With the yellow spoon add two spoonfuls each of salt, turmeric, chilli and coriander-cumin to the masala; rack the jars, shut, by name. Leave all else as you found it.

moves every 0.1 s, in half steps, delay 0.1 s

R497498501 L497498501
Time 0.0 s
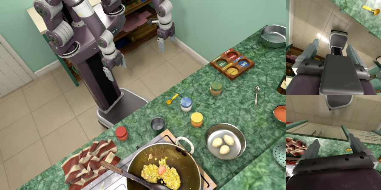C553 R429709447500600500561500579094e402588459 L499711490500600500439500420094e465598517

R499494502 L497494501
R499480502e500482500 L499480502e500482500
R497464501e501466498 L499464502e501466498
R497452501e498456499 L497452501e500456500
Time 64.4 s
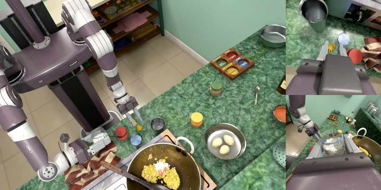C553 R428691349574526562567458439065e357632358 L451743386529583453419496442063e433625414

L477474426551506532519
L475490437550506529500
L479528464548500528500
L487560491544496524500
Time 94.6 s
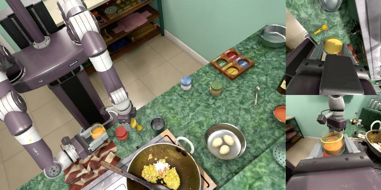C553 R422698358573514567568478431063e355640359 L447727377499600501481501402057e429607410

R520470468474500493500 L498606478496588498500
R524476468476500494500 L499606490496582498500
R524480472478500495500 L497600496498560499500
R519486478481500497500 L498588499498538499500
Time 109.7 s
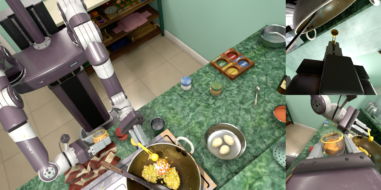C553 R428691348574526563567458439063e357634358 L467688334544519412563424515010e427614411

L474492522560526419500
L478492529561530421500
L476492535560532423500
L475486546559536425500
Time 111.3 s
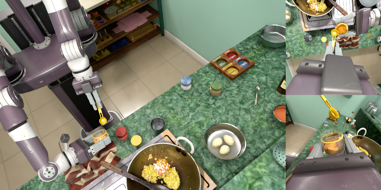C553 R428691348574526562567458439063e357634358 L424667365509594467403501477010e406569437

L485514478523504508500
L499512486512500504500
hold
hold
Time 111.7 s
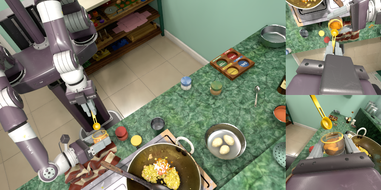C553 R428691348574526562567458439063e357634358 L422669362505597478402500479010e406572430

hold
hold
hold
hold
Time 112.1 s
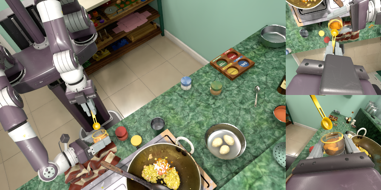C553 R428691348574526562567458439063e357634358 L422669362505597477402500479010e406572430

hold
L500502496508500502500
L502508488516500504500
L506520481516498504500
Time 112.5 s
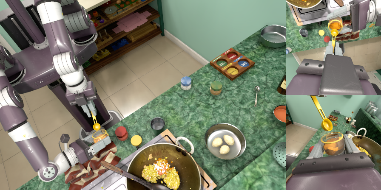C553 R428691349574526562567457439063e357634358 L422670361504598482402500479010e407573429

L507530479512498502500
L507532483508500502500
L507530490504500502500
L505520496
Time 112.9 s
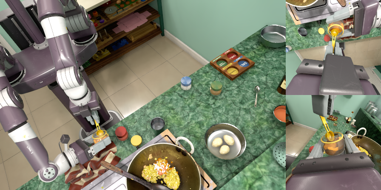C553 R428691348574526562567458439063e357634358 L424677356502600491402500478010e410581418

L502512496500498500500
L502504492
L502500488
L502496483496500498500
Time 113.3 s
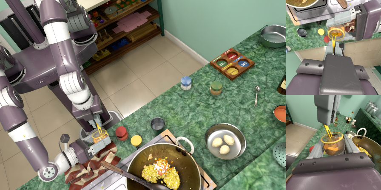C553 R428691348574526562567458439063e357634358 L425679354502600491403500477010e410583416

L501492485
L500490487
L499488488498502499500
L498490492
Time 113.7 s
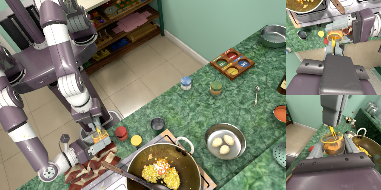C553 R428691348574526562567458439063e357634358 L425677350503599490403500478010e410584415

L497490496
L497488501502500501500
L496488507
L496486512502502501500
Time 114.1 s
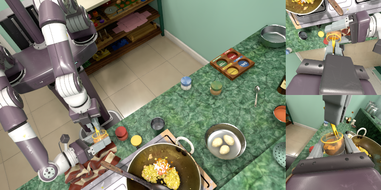C553 R428691348574526562567458439063e357634358 L425675350502600491402500478010e410584415

L497486514
L497486514494500499500
L496488516486500497500
L495496522472500494500
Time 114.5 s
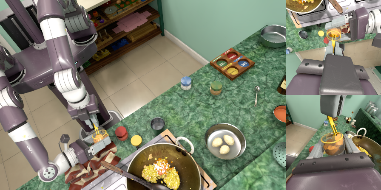C553 R428691348574526563567458439063e357634358 L424673352503599486402500479010e409580419

L496504528456500492500
L494512533447500489500
L495516534440498488500
L494516531439500487500
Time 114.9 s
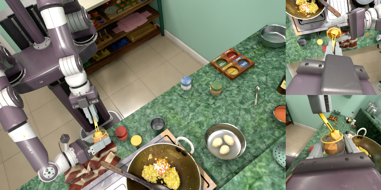C553 R428691349574526563567458439063e357634358 L423675357510589455402500479010e407574429

L494512528442500489500
L494504524450500491500
L497496519461500492500
L498496512478500495500
